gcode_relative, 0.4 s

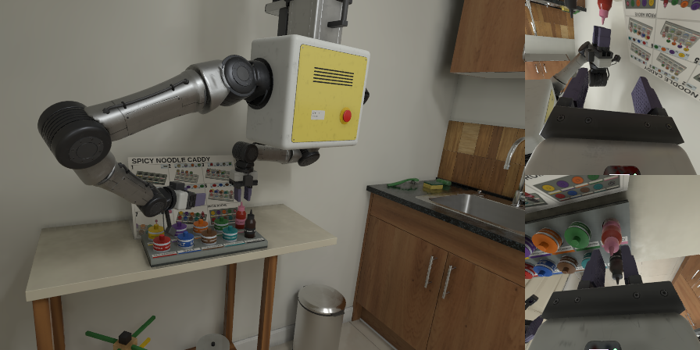R 286 2 146, 0 0 -100, -17 -99 0, 28. L 239 232 194, 34 -92 -17, 94 35 0, 70. Base. Camera -695 699 537, 76 -61 -24, -61 -79 8

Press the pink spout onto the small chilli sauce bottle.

T1 G91 G1 X-19.8 Y-44.3 Z66.5 A0.3 B-0.1 C0.0 S70.4
